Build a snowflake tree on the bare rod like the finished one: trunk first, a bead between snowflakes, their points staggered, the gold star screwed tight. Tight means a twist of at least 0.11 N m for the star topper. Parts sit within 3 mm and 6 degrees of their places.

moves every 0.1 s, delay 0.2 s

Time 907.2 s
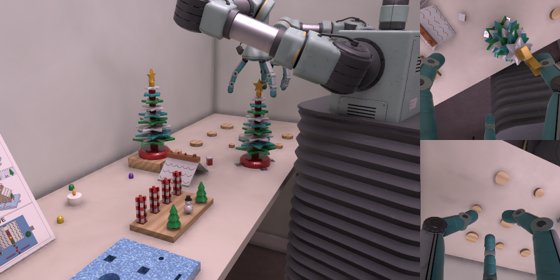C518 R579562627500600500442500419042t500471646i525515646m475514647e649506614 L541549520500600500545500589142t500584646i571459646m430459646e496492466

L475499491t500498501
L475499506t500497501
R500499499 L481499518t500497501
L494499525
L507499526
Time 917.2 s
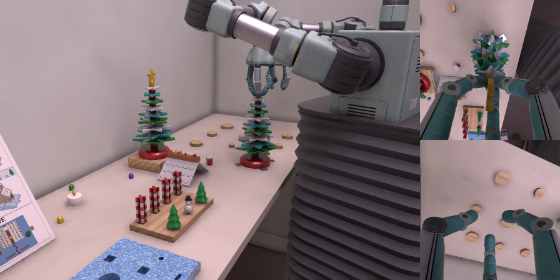C518 R579562627500600500442500419042t500471646i525515646m475514647e649506614 L545554538499600499599501512012t500515643i511491646m486500646e502492483

Lt499494497i484522485
L501496501t499494497
Lt499494497
L501496501t499494497i484523485
Lt500497498i490510493m514502493
L501494501t500501500i499500500m501500500
L501492501t500501500i501500500m499499500
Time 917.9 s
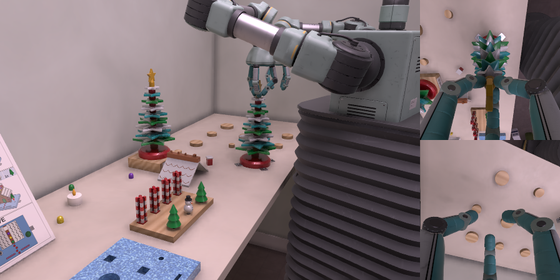C518 R579562627500600500442500419042t500471646i525515646m475514647e649506614 L545554538499600500600501505013t500515643i510491646m486500646e502492483

L501490500t500502500i503500500m499497500
L501485499t500504500i504500499m499497499
L500480499t500510502i511495500m493492499
L499474499t500513502i514494500m489486499
L499467498t500510502m489484499
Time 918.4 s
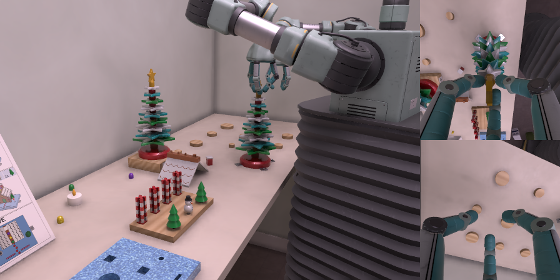C518 R579562627500600500442500419042t500471646i525515646m475514647e649506614 L546549539499600500600501505024t500520644i515489646m480497646e503489482

L494463493t500505502i507498500m494486498
L486465484t500502501m500493499
L473470471t500501501m503500501
L461474459m504503501
L455480452
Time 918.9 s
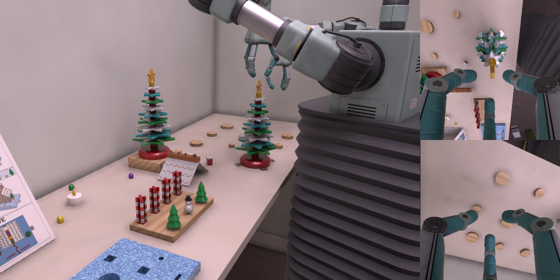C518 R579562627500600500442500419042t500471646i525515646m475514647e649506614 L541534534499600501600501505048t500531646i527484647m470481646e504480474

L455486453
L464492462499500500500
L475496474
L486498486
L494498494
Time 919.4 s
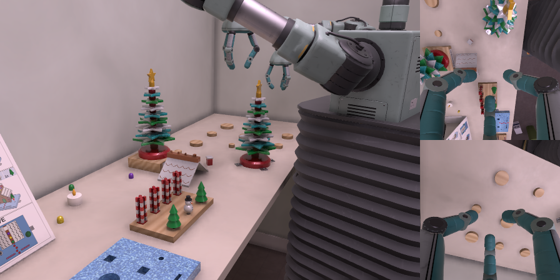C518 R579562626500600500442500419042t500471646i525515646m475514647e649506614 L523529515500600500600500505046t500531647i527484647m473484646e500480449

hold
hold
hold
hold
hold
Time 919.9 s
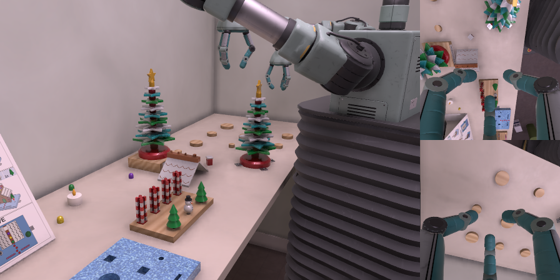C518 R579562627500600500442500419042t500471646i525515646m475514647e649506614 L521528514500600500600500505046t500531647i527484647m473484646e499480447

hold
hold
hold
hold
hold
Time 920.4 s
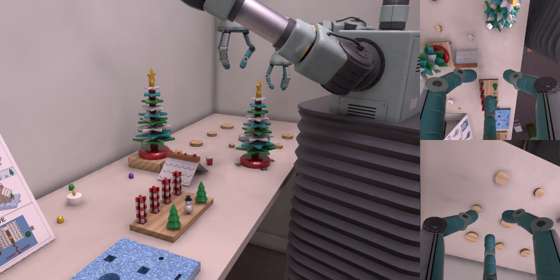C518 R579562627500600500442500419042t500471646i525515646m475514647e649506614 L521528514500600500600500505046t500531647i527484647m473484646e500480447

done
